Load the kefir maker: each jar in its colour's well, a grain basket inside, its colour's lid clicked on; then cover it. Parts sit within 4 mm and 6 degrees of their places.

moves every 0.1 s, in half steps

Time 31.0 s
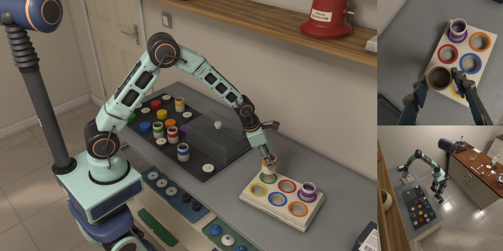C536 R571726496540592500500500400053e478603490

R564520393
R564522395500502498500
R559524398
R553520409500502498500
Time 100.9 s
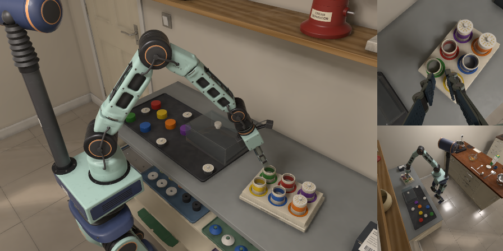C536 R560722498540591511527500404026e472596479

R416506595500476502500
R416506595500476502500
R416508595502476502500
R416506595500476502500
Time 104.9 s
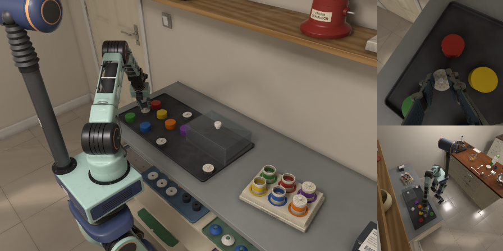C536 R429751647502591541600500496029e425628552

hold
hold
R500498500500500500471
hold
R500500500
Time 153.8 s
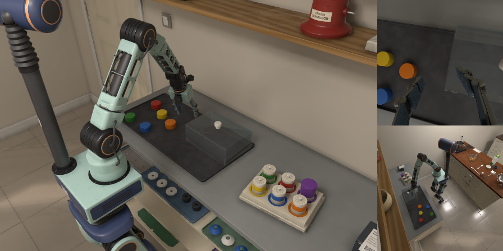C536 R487727593513594532593500464075e456598514

R417544579500478502500
R424548573500480500500
R429548567502482500500
R447538551502486500500
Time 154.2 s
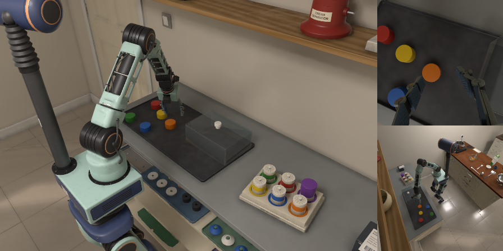C536 R471736608508594533597500477075e453607528

R467526532502490500500
R483512515
R495502505500498500500
hold
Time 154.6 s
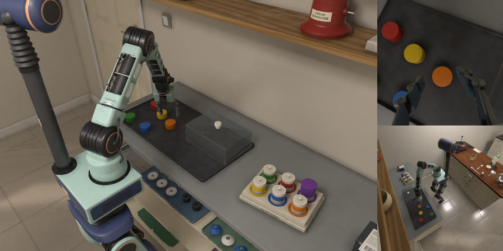C536 R465741615506594533599500483075e452611532

hold
R500520498
R498538498
R500552500
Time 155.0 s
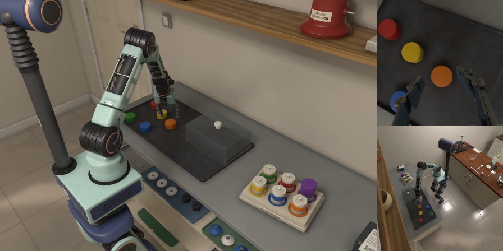C536 R465745614506594533599500483075e452613534

R500554500
R500548500
R500536498
R498520498
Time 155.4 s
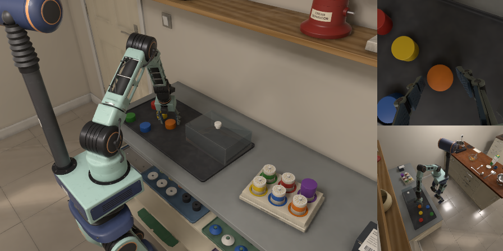C536 R465756614506594533599500483075e453619539

hold
hold
R500500500500500500472
hold
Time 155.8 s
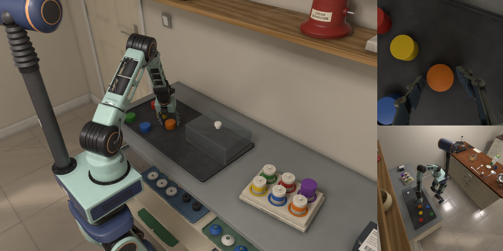C536 R465756614506594533599500483073e453620540

hold
hold
hold
hold
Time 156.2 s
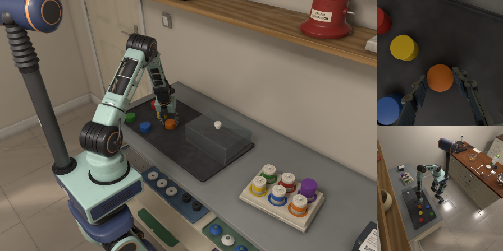C536 R465756614506594533599500483056e453620540

hold
hold
R502478498
R503454496
R511428488500504500500
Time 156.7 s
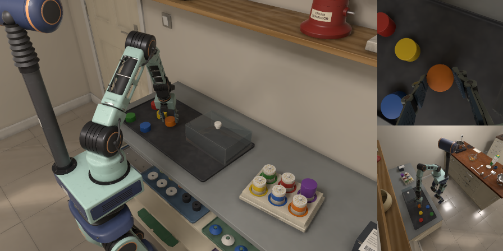C536 R465750614506594534599500483056e453616537

R522416474500508500500
R540416453502512500500
R556426434502516500500
R567438422502518500500
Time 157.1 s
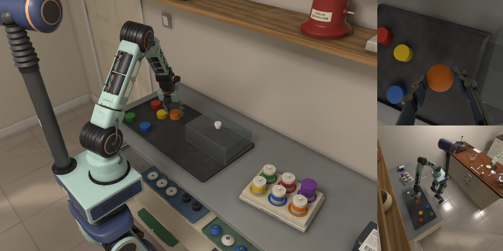C536 R475732602510593535596500472056e453603523

R572448415502520500500
R575462409502522500500
R578476407500524498500
R580488404500524498500
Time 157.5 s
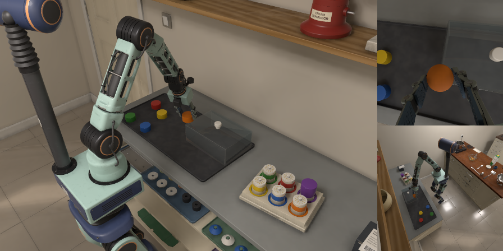C536 R491725581516593534590500457056e455594507

R580496404502524498500
R583500402502524498500
R580500404500524498500
R580500404500524498500
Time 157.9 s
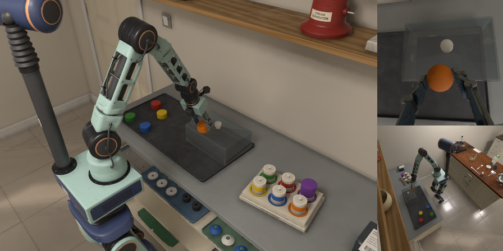C536 R509724560523592532581500441056e458591496

R581498402500524498500
R581500402500524498500
R578500405503524496500
R580500404503526496500
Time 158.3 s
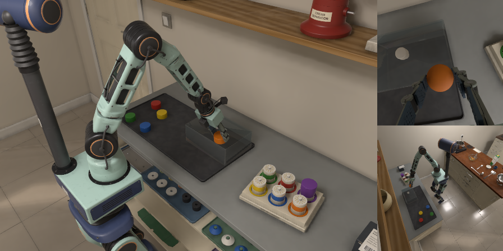C536 R526724538530591529568501427056e463591485

R581498402500524498500
R580498404500524498500
R578500404501524496500
R578500404501524496500
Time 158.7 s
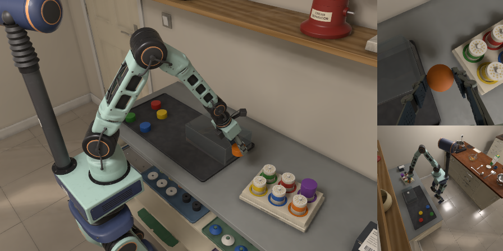C536 R544724517536590524554500416056e468593475

R581498402501524496500
R581498402501524496500
R579500402501526496500
R578500404501526496500
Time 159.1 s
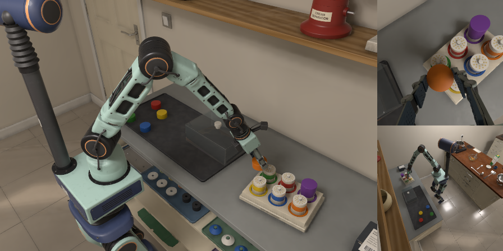C536 R561724495542589517537500407056e474597466

R581500402501524496500
R578500404501524496500
R578502404499524496500
R576502407499522496500
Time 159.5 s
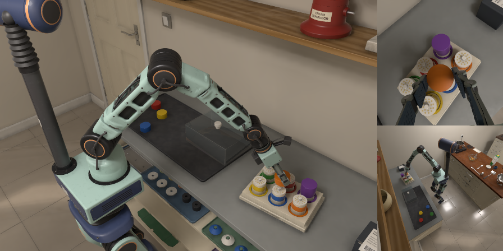C536 R579724473546588510520500402056e480603460

R568502416501522496500
R551502437501516496500
R533502460498510498500
R516500479498506498500
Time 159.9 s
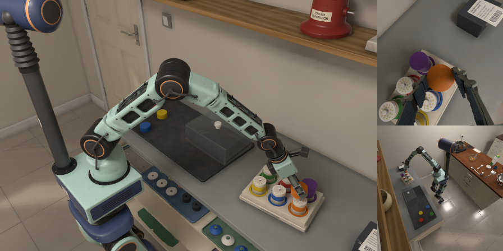C536 R588725461548587505510500400056e485609456

hold
hold
hold
R500514502
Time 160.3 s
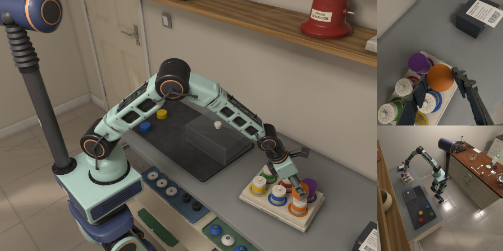C536 R589725460549587504509500400056e486609457

R500528500
R500532500
R500530500
R500526502
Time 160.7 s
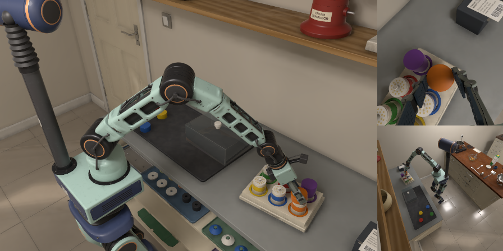C536 R589732460549587505509500400056e488612456

R502518500
R506510501
R510504502
R510504502501500506500
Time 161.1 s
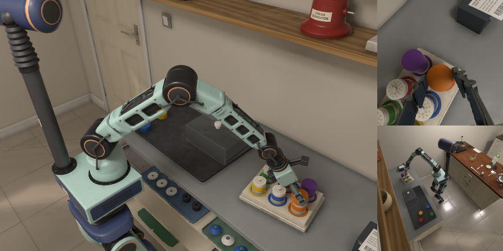C536 R590734461548587505509500400056e490614456

R508508500500500512500e513518496
R506510499499500514500
R504510499499500516500
R500514500497500514500
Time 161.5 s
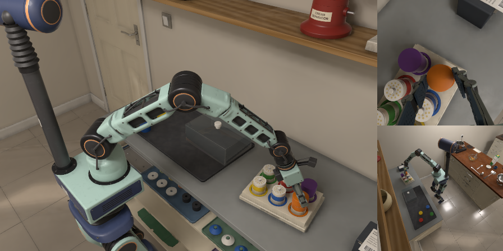C536 R591736461538593504509501400056e493619456

R500522500498500510500
R500524502499500506500
R498532502
R498534502
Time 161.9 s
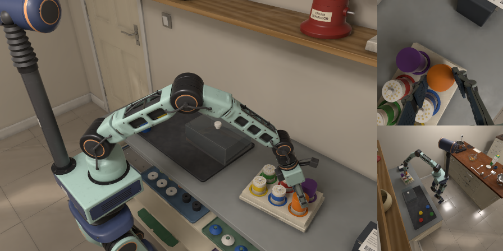C536 R591737461536593503509500400056e495621458

R498530500
R498524500
R498516500
R498506500
